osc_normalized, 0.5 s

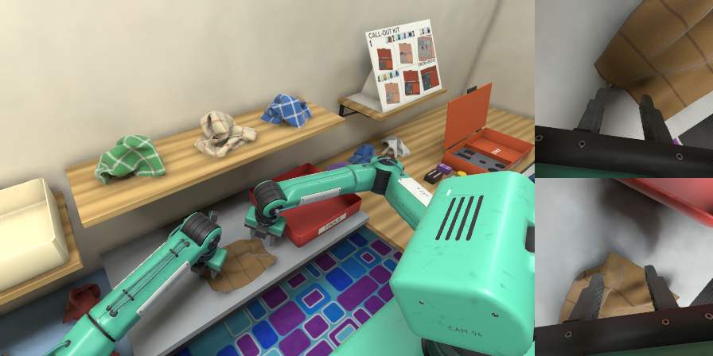R 572 -60 893, 22 -2 -98, -79 -59 -17, 50. L 572 134 895, 22 -3 -97, -79 -58 -17, 40. Base. Camera 65 281 1605, 64 -46 -61, -59 -81 -1

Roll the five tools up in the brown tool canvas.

[-0.092, 0.015, -0.004, -0.119, -0.077, 0.456, 0.49, -0.103, -0.035, -0.024, -0.128, -0.051, 0.463, 0.49, 0.000, 0.000, 0.000]
